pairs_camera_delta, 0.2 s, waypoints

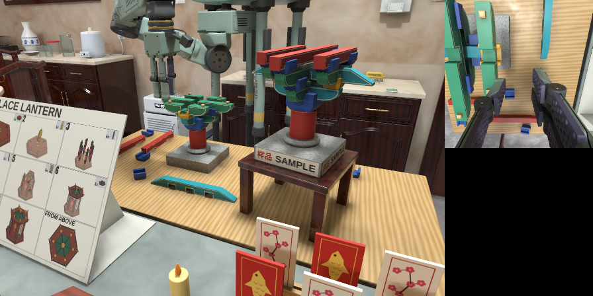R -150 -156 817, 1 92 40, -42 37 -83, 33. Base. Camera 421, -2 -92 -39

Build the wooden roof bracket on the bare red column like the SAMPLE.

position x=-14 y=+44 z=-29 rotation rx=-0.1 ry=-0.5 rz=-0.1
